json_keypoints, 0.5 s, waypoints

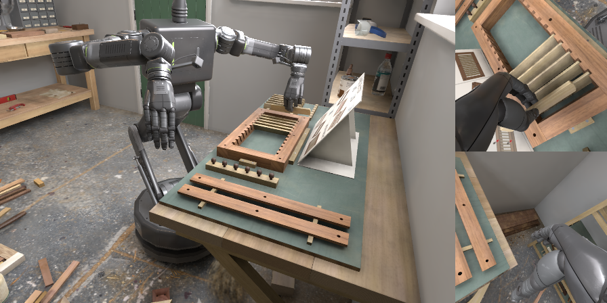R 591 -334 986, 0 0 -100, 91 -41 0, 96, tips 15 -12 123, 21 106 124, 4 106 125, -13 107 122, -28 104 102. L 407 333 889, -17 38 -91, -45 79 41, 0, tips 15 -39 123, 23 -55 125, 6 -54 126, -10 -43 56, -22 -42 51. Base. Camera 1270 -648 1333, -70 53 -47, 58 81 5
{"right": {"points": [591.3, -334.4, 1105.7, 538.3, -310.7, 985.7, 644.2, -358.0, 985.6], "thumb": [14.9, -12.1, 123.1], "index": [21.1, 105.7, 124.2], "middle": [3.9, 106.3, 125.3], "ring": [-12.5, 106.7, 121.6], "little": [-28.2, 104.4, 102.2]}, "left": {"points": [427.6, 287.5, 998.1, 402.0, 340.7, 893.2, 411.2, 324.7, 884.8], "thumb": [15.1, -39.2, 122.5], "index": [22.7, -54.7, 125.3], "middle": [5.9, -54.2, 125.8], "ring": [-9.9, -43.1, 55.6], "little": [-21.9, -42.4, 50.9]}, "base": [0.0, 0.0, 0.000]}

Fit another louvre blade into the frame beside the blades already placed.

{"right": {"points": [591.2, -334.9, 1105.6, 538.2, -311.0, 985.7, 644.1, -358.4, 985.5]}, "left": {"points": [470.3, 156.8, 993.6, 442.8, 218.6, 893.9, 451.5, 203.4, 884.1], "thumb": [20.1, -75.2, 102.5], "index": [18.7, -32.1, 113.7], "middle": [4.1, -31.3, 111.1], "ring": [-10.0, -43.4, 55.5], "little": [-21.4, -42.0, 51.2]}}
